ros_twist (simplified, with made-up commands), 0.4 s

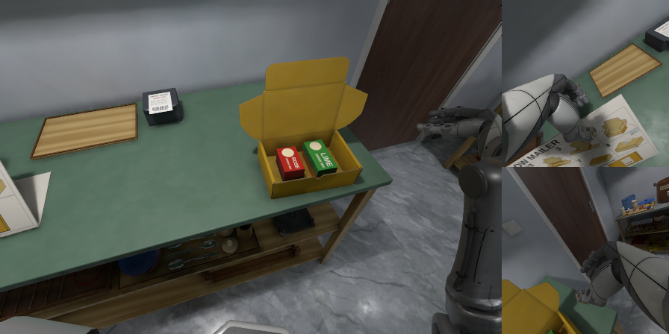R 591 -330 226, 65 59 -48, 67 -74 -1, 37, tips 14 24 134, 25 77 135, 6 78 136, -11 78 131. L 437 719 272, -19 -10 -98, -86 -46 21, 53, tips 13 -16 134, 25 -85 136, 6 -84 136, -11 -85 132. Base. Camera 130 11 561, 64 8 -76, 12 -99 0

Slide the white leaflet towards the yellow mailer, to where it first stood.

right_twist: {linear: {x: 0.000, y: 0.000, z: 0.000}, angular: {x: 0.00, y: 0.00, z: 0.00}}
right_gripper: {position: 0.038}
right_thumb: {thumb_x: 0.000, thumb_y: 0.000, thumb_z: 0.000}
right_index: {index_x: 0.000, index_y: 0.000, index_z: 0.000}
right_middle: {middle_x: 0.000, middle_y: 0.000, middle_z: 0.000}
right_ring: {ring_x: 0.000, ring_y: 0.000, ring_z: 0.000}
left_twist: {linear: {x: -0.017, y: -0.009, z: -0.034}, angular: {x: 0.00, y: 0.00, z: 0.00}}
left_gripper: {position: 0.038}
left_thumb: {thumb_x: 0.002, thumb_y: -0.012, thumb_z: 0.000}
left_index: {index_x: 0.000, index_y: 0.018, index_z: 0.000}
left_middle: {middle_x: 0.000, middle_y: 0.019, middle_z: 0.000}
left_ring: {ring_x: 0.000, ring_y: 0.016, ring_z: 0.000}
cmd_vel: {linear: {x: 0.000, y: 0.000}, angular: {z: 0.000}}
